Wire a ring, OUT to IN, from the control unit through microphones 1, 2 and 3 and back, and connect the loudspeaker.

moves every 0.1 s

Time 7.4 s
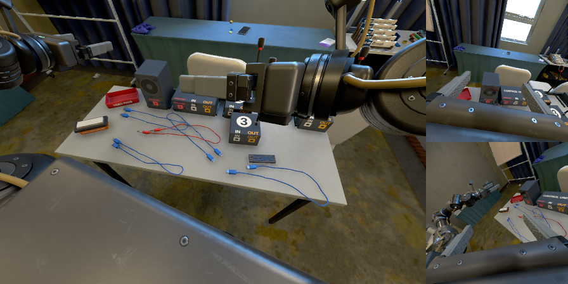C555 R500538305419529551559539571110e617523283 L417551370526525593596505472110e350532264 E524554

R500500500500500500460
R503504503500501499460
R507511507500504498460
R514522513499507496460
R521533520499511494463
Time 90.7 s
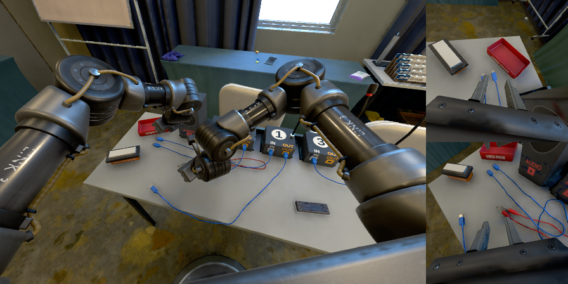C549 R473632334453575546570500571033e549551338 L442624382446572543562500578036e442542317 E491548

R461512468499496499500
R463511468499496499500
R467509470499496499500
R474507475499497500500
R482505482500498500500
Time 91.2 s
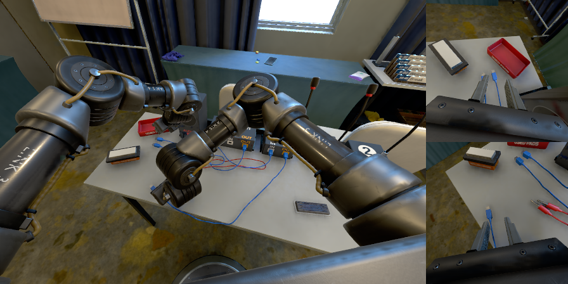C549 R454637317451577542565500576033e526557331 L442624382446572543562500578036e443542318 E491548

R489503490500498500500
R494502494
hold
hold
hold
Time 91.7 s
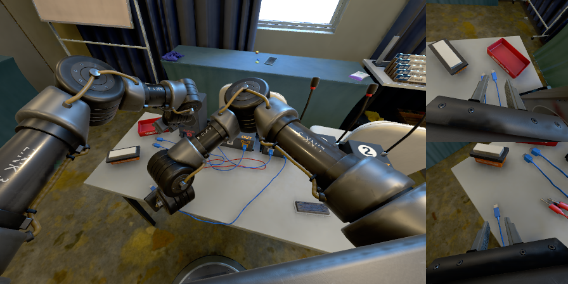C549 R451638314451577541564500577033e522558329 L442624382446572543562500578036e442542318 E491548

hold
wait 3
R495504504
R490510509
R486517512
R484520513
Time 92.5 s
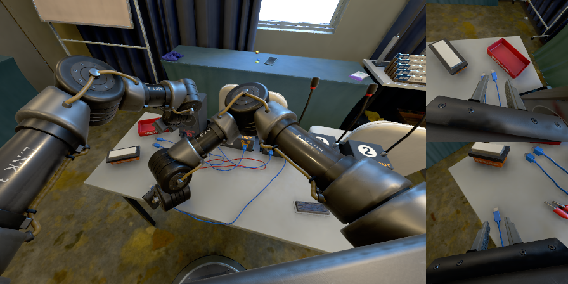C549 R447643318451577541564500577033e522562329 L442624382446572543562500578036e442542318 E491548

R487520511500500500500
R491517508
R494511504
R497507502500500500500
hold
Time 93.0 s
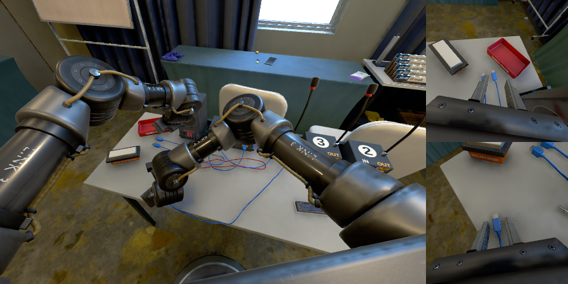C549 R442650322451577541564500577033e522568328 L442624382446572543562500578036e442542318 E491548

hold
hold
R500500500500500500467
hold
hold
hold
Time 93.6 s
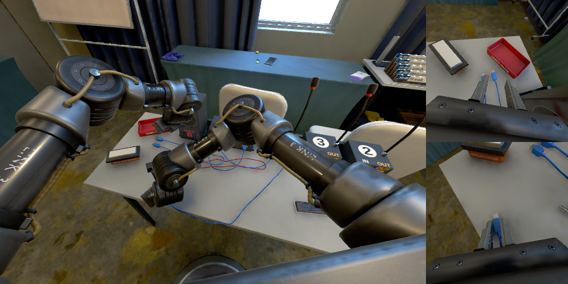C549 R442651322451577541564500577015e522568328 L442624382446572543562500578036e442542318 E491548

hold
hold
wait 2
R500491500500502500500e496492500 L500506500
R502482500500504500500 L499513500
R506475502500506500500 L498521501
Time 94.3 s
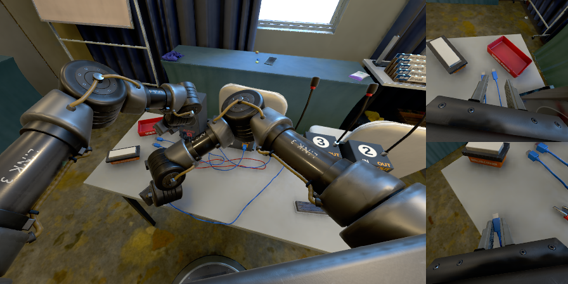C549 R442647322452577542566500575015e521565328 L442627382446573543562500578036e443544318 E491548

R513473505500507500500 L497526502
R526480509500508500500 L498524501
R537489512500508499500 L499518501
R545496514500507500500 L500511501
R550499516500507500500e531492513 L500506500
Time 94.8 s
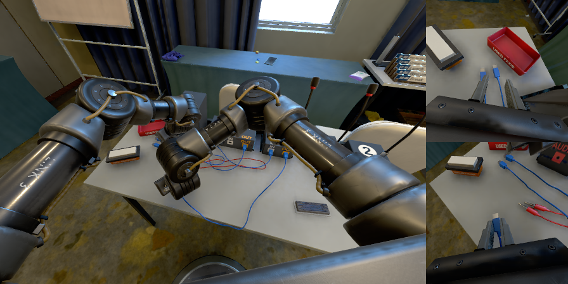C549 R461638328459577549576500564015e528558332 L441638382446573543562500578036e444553318 E491548

R552501516500508500500e528484511
R552500516500508499500e527480508
R553500514500508499500e530485507
R553501512500508499500e532494508
R554501511500508499500e533496507
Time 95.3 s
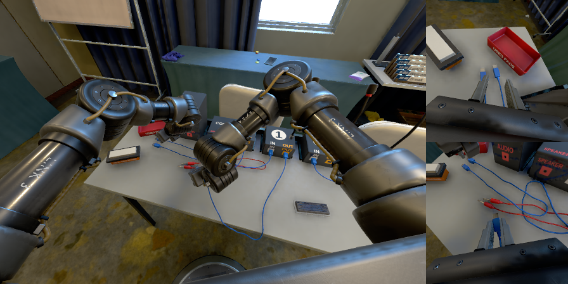C549 R490638336467577554585500552015e545552338 L441638382446572543562500578036e444554318 E491548

R554501509500507500500e536495506
R553500506500507500500e536495504
R554499504500508500500e533493503
R554500502500508499500e527486499
R554501501500508499500e529488498
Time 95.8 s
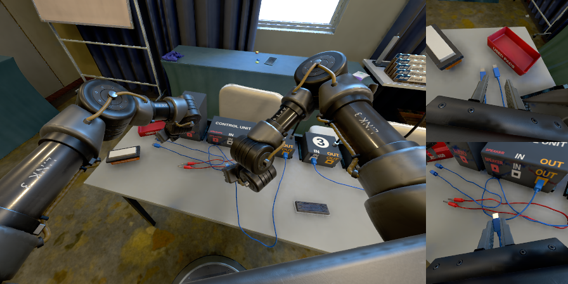C549 R519639338474577558592500540015e564548340 L441638382446572543562500578036e444554318 E491548

R553500501500508499500e540497497
R554501501500507500500e556504494
R555501501500507500500e573510486
R556500501500508500500e589521474
R554499500500508500500e599527458
